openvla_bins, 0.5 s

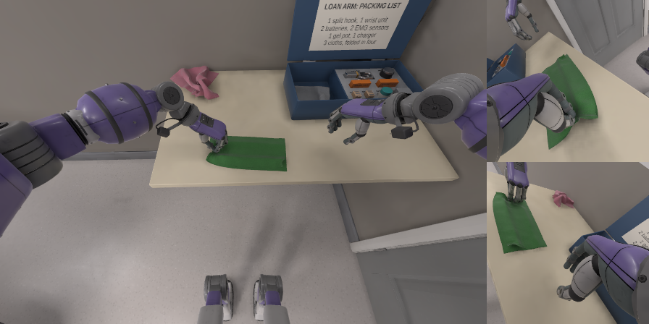R 277 -79 524, 0 50 87, -57 -71 41, 36, tips 15 22 124, 21 72 125, 4 72 125, -12 73 121. L -91 -45 617, 0 50 87, -100 -5 3, 0, tips 15 -39 123, 20 -47 124, 4 -48 124, -13 -47 122. Base. Head 0 60. Camera 1287, 0 -50 -87

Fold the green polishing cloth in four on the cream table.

128 128 128 128 128 128 96 128 128 128 128 128 128 128 128 128 128 128 128 128 129 129 128 128 128 0 128 127 127 128 129 127 128 129 128 128 128 128 128 128 128 128 128
